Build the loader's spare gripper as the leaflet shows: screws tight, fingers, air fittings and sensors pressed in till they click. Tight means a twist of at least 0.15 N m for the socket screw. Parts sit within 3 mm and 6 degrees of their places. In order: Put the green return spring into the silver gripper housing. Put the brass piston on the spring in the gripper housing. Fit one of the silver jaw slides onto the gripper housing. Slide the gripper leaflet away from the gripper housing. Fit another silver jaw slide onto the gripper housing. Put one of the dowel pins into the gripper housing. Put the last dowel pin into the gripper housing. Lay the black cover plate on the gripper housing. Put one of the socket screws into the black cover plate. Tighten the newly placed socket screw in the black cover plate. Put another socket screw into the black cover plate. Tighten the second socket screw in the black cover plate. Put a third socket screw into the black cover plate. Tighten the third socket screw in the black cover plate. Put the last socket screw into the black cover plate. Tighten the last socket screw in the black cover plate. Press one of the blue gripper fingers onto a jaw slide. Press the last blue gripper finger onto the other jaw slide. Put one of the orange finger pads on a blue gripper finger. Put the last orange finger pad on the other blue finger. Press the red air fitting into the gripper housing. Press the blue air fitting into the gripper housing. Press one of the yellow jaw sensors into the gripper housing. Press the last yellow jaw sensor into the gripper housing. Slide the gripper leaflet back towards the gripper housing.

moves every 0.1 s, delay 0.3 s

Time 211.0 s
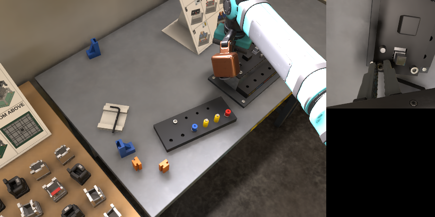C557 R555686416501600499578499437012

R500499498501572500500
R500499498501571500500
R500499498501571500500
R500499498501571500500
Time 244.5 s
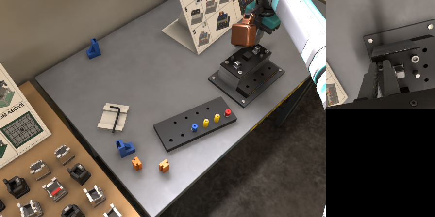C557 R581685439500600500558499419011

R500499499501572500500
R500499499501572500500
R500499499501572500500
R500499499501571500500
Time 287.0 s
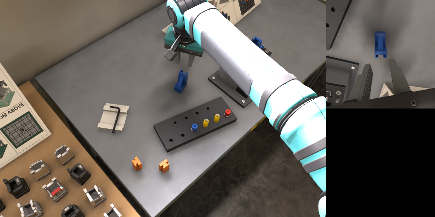C557 R518676407503599510406499535029

R500504498
hold
hold
hold
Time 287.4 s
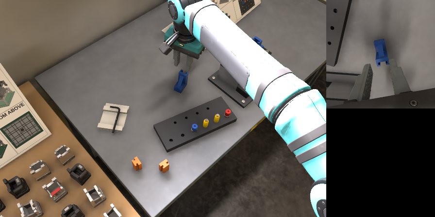C557 R517679406500600500413500550029

R500508499500500500511
R500518500500501500500
R499525500
R499526500
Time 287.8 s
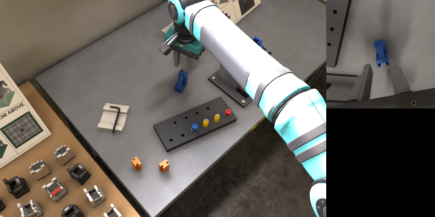C557 R517680406500600500414500550031

R500523499
R500520499
R501517499
R500516499
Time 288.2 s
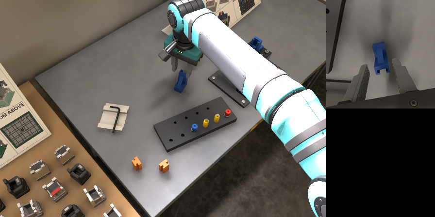C557 R517689406500600500414500551040

R500516499
R500516498
R500517498
R500516499
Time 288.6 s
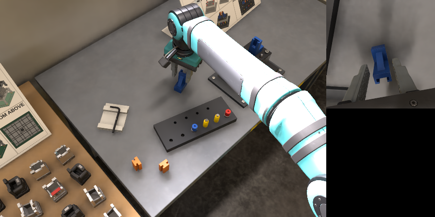C557 R517694406500600500414500551040

R500515499
R501514499
R501509499
hold
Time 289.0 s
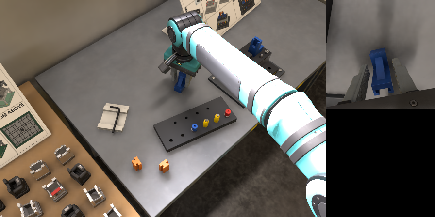C557 R517700406500600500414500551040

hold
hold
R500498498500500500460
hold
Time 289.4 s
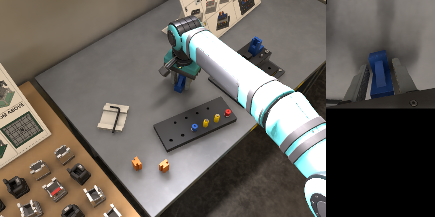C557 R517703406500600500414500551040

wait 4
R500497499
R500487499
R501475499
R504456500501501500500
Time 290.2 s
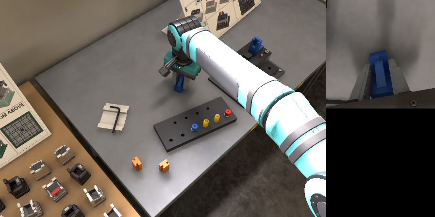C557 R517703406500600500414500551028

R508443500
R518437502500503500500
R528440504500505500500
R542451507500508500500
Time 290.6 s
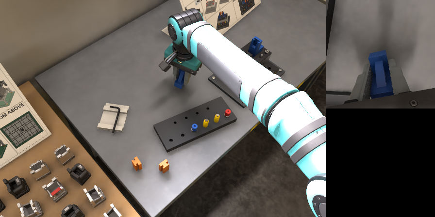C557 R518695406500600500414500551028

R554463509500510500500
R563477510500512500500
R568488511500513499500
R569496511500513499500
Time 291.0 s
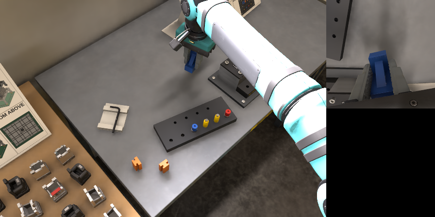C557 R527677408499600500418499557028

R568501511500512499500
R559504510500511499500
R548507508500509499500
R530510504
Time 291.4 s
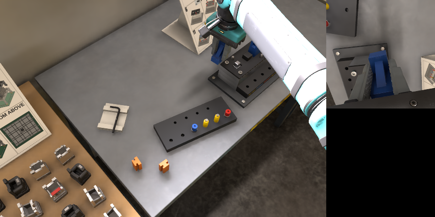C557 R552673413499600500428499569028

R516511501
R506508500
R502503499
hold
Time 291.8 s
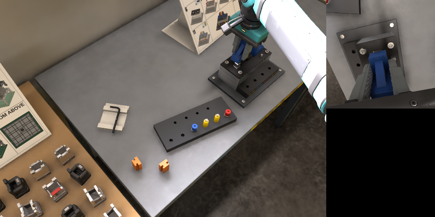C557 R564676415500600500433500574028

hold
hold
hold
R500499499
R501500499500501500500
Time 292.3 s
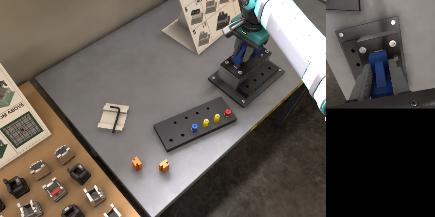C557 R565678415500600500433500575028

R501502499
R501504499
R500505499
R500505499
R500505498
R500505498
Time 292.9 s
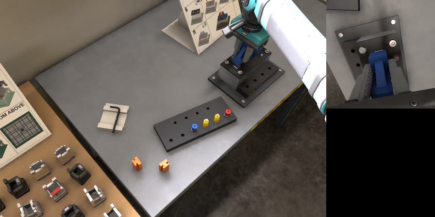C557 R565679415500600500434500575028

R500505498
R500504499
R500504499
R500505499
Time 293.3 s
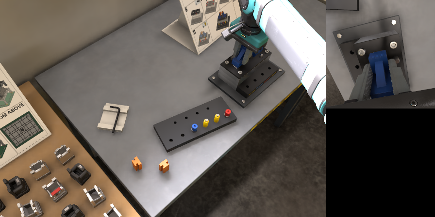C557 R565681415500600500434500575028

R501505499
R500505499
R500508499
R500510499
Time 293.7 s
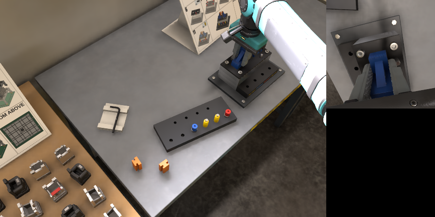C557 R565683415500600500434500575028

R500512499
R500498499
hold
hold
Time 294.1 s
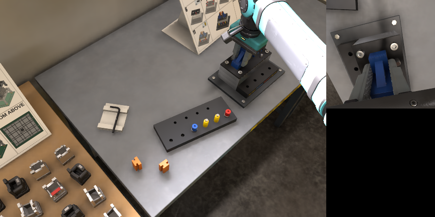C557 R565684415500600500434500575028

hold
hold
hold
R500496498
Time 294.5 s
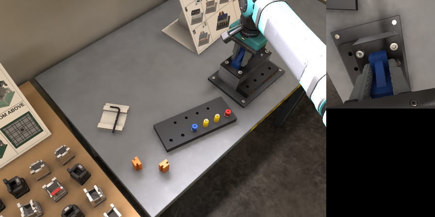C557 R565684415500600500434500575028

R500494498
hold
hold
hold
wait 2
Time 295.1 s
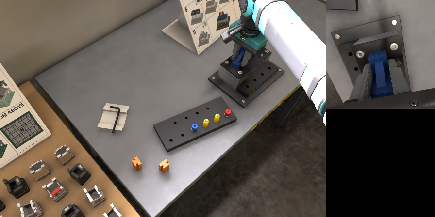C557 R565683415500600500434500575028

R500498498
hold
hold
R500498499
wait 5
R500498498500500500510
